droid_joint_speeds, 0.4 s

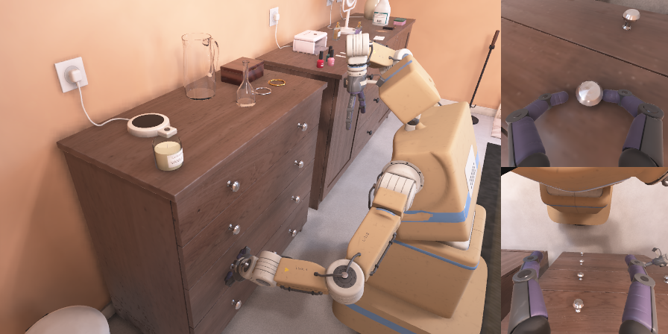R joints 172 -18 -112 47 45 114 -160, 324 54 503, -15 -1 -99, 0 100 -1, 126, tips 0 -74 146, 0 74 147. L joints 25 65 0 82 -50 9 -3, 532 488 58, 64 -39 -67, 0 87 -50, 46, tips 0 32 130, 0 -31 130. Torso joints 17. Camera 28 1172 1020, 45 -70 -55, -84 -54 1

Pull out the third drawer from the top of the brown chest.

[0.00, 0.00, 0.00, 0.00, 0.00, 0.00, 0.00, 0.00, 0.000, 0.000, 0.000, 0.000, 0.000, 0.000, -0.04, 0.01, 0.03, 0.02, 0.01, 0.00, 0.01, 0.63, 0.000, 0.000, 0.000, 0.000, 0.000, 0.000, 0.000]
